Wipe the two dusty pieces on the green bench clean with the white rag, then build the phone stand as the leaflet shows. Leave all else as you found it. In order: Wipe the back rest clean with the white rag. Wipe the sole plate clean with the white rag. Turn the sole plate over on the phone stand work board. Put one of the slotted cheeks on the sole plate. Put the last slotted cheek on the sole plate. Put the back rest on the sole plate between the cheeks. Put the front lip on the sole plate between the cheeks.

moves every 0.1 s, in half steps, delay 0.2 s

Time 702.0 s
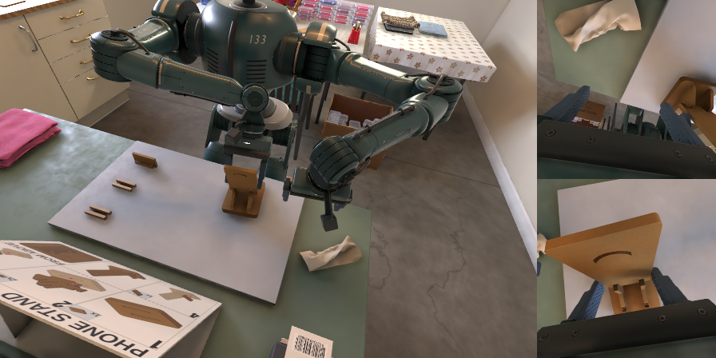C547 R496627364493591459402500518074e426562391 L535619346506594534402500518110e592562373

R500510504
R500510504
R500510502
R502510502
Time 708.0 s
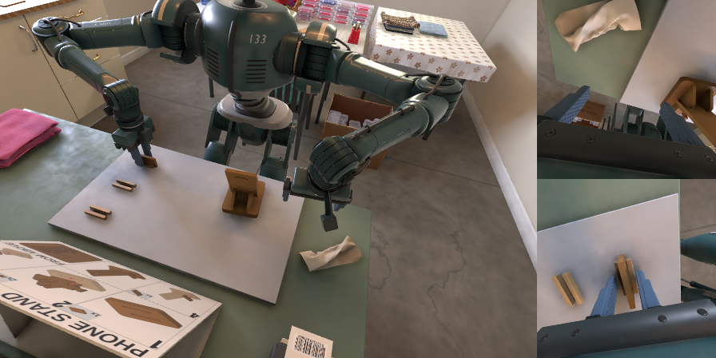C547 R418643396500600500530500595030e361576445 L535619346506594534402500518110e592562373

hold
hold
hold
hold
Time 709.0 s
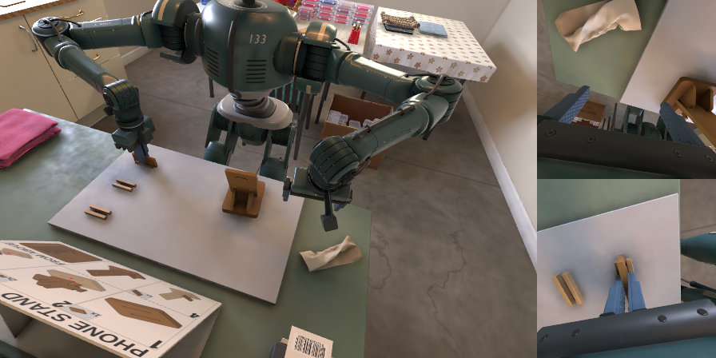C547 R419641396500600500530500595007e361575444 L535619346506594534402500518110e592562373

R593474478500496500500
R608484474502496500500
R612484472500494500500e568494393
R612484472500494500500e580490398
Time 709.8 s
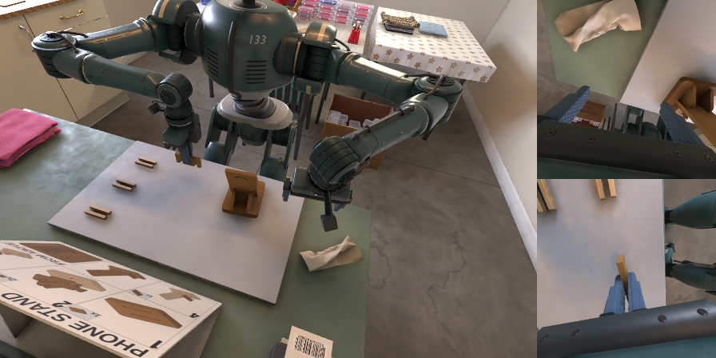C547 R460631386500600501524499597007e388572406 L535619346506594534402500518110e592563373

R612486474500494500500
R610486474500494500500
R606488474
R585504477498496498500
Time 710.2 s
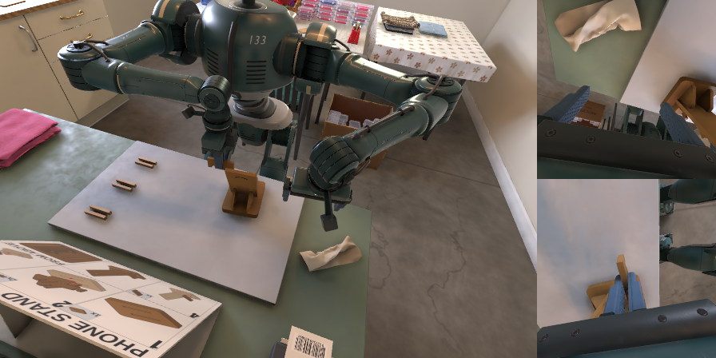C547 R484628380499600501520499598007e410571394 L535619346506594534402500518110e592563373

R558520484
R529518491
hold
hold
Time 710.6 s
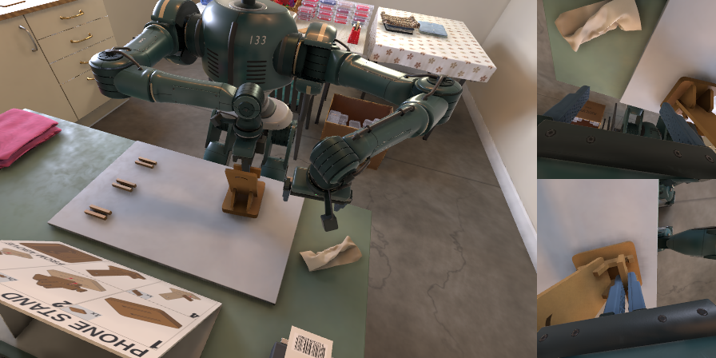C547 R498630377500600500518500598007e424572391 L535619346506594534402500518110e592563373

hold
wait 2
R500504502
R498510504
R498512504
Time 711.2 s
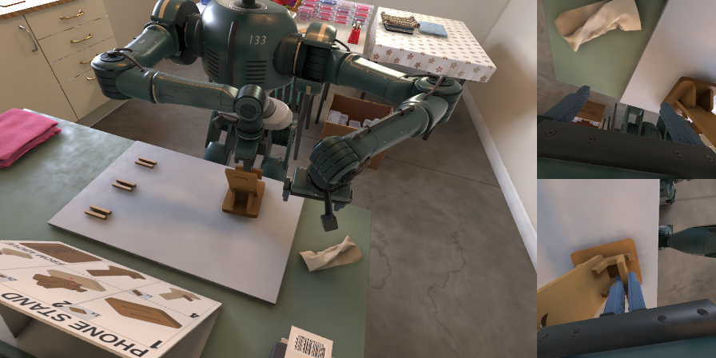C547 R498630377500600500518500598007e423572391 L535619346506594534402500518110e592563373

R498510504
R500510502
R500512500
R500512498
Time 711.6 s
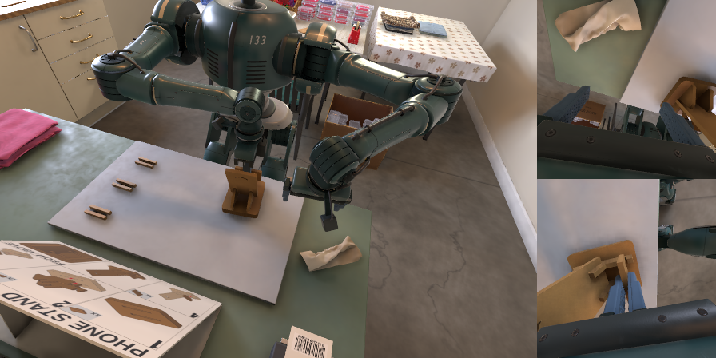C547 R498632378500600500518500598007e423573391 L535619346506594534402500518110e592563373

R500510500
R500510500
R500512500
R500512500
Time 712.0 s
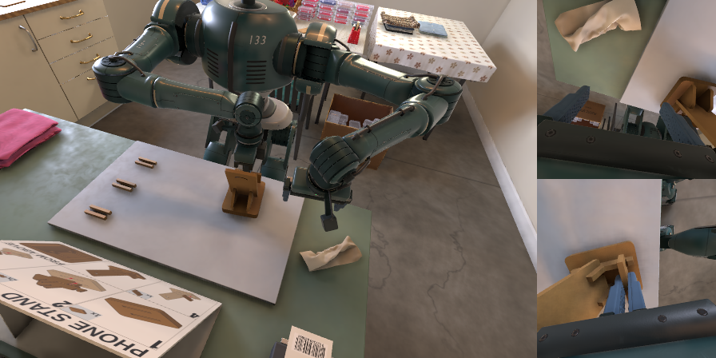C547 R498635378500600500518500598007e423575391 L535619346506594534402500518110e592563373

R500510500
R500512500
R500512500
R500510500
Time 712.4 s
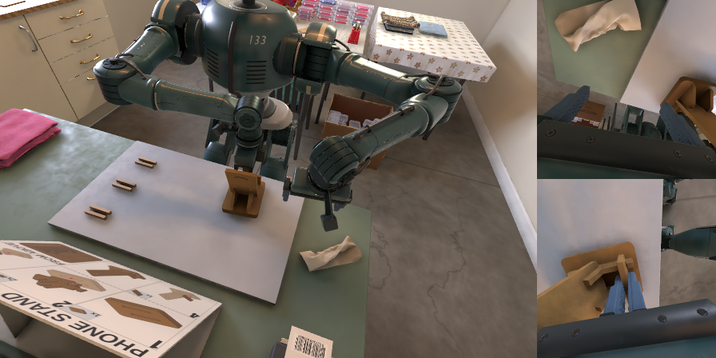C547 R498637378500600500518500598007e423576391 L535619346506594534402500518110e592563373

R500510500
R500512500
R500514500
R500518500
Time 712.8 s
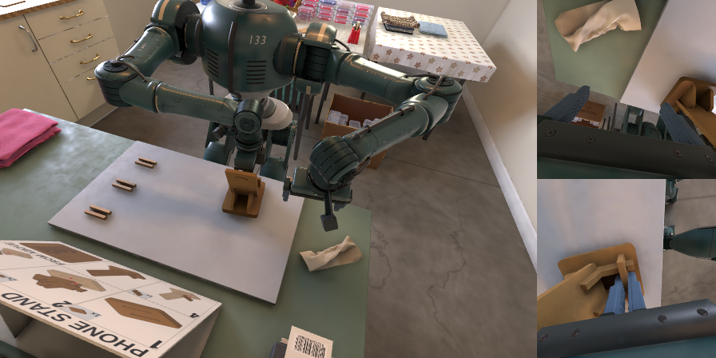C547 R498639378500600500518500598007e423577391 L535618346506594534402500518110e592563373

R500500500
hold
hold
hold
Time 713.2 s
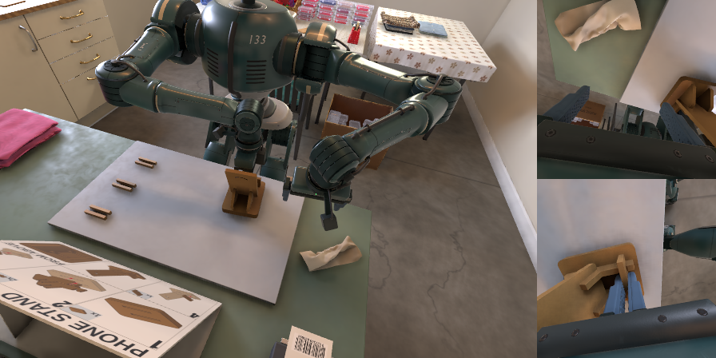C547 R498639378500600500518500598007e423577391 L535619346506594534402500518110e592563373

hold
hold
R500500500500500502523
R500498500
R500498500500500500500
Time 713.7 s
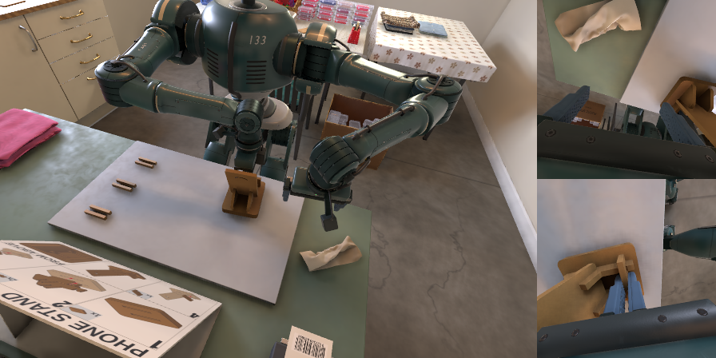C547 R498639378500600500518500598007e424577391 L535619346506594534402500518110e592563373

R500494500
R500476500
R502456500
R506440505
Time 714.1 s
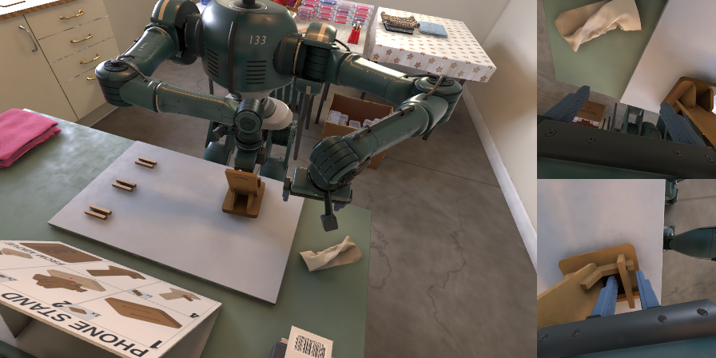C547 R498638378500600500518500598030e423575391 L535619346506594534402500518110e592563373

R509434511
R516430518
R522430523
R525436525
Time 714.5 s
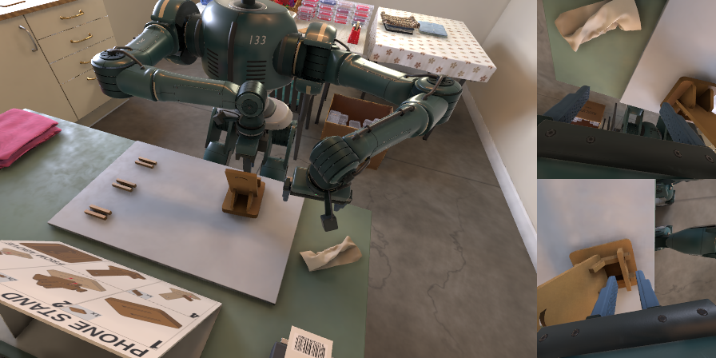C547 R499625379500600500518500598030e425568391 L535619346506594534402500518110e592563373

R522446523
R513468513
R504488504
hold
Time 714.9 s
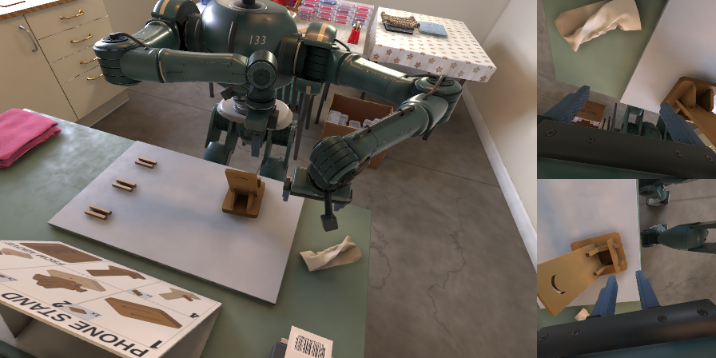C547 R504612384500600500518500598030e429562391 L535619346506594534402500518110e592563373

hold
hold
hold
hold
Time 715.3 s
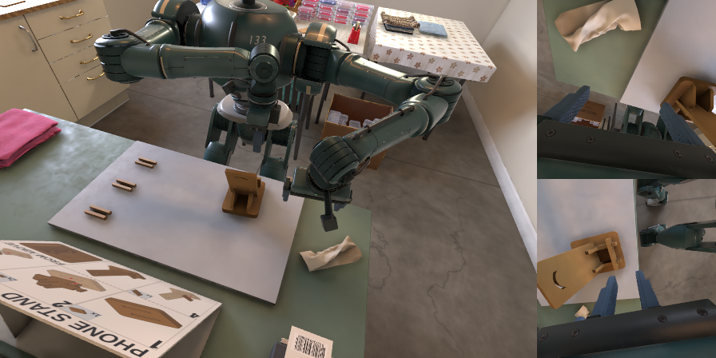C547 R504611384500600500518500598030e429562391 L535619346506594534402500518110e592563373

hold
hold
hold
hold
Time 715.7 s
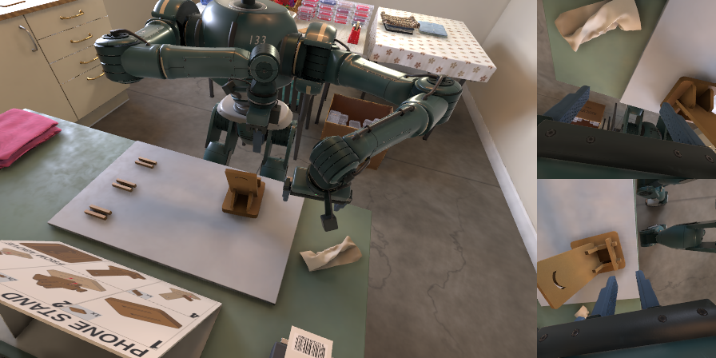C547 R504611384500600500518500598030e429562391 L535619346506594534402500518110e592563373

hold
